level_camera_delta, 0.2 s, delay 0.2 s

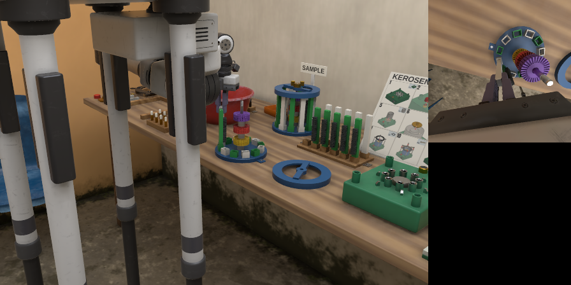R 25 406 1393, 0 100 -1, 93 0 -36, 11. Base. Camera 558, 0 35 93, 100 0 0

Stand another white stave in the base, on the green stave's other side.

R501501501501500499525
